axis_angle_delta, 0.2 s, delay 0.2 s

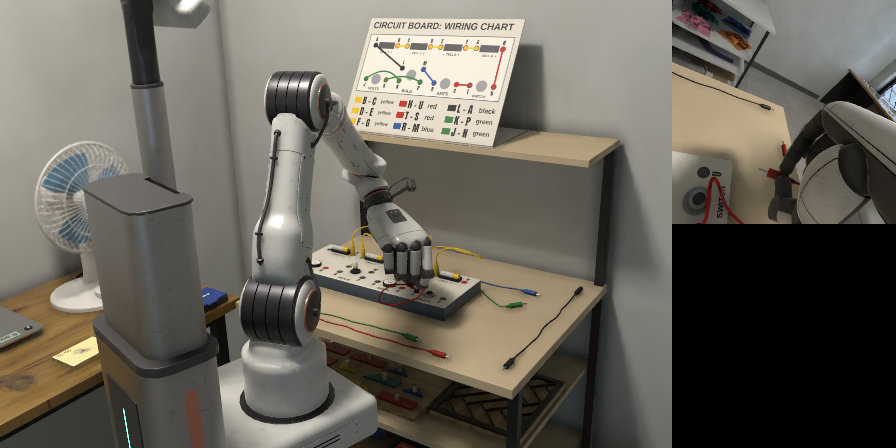R 459 94 840, -3 -13 -99, -18 -97 13, 0, tips 24 54 155, 26 79 157, 9 64 89, -14 61 80, -31 60 72. Camera -537 -967 1519, 56 75 -34, 79 -61 -5

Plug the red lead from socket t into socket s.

position: 0.3 2.0 2.0; rotation: -0.03 0.39 0.92 21.9; gripper: 0.1; thumb: 0.1 0.8 -0.4; index: 0.2 -0.8 -0.5; middle: 0.0 0.0 0.0; ring: 0.0 0.0 0.0; little: 0.1 0.0 0.0
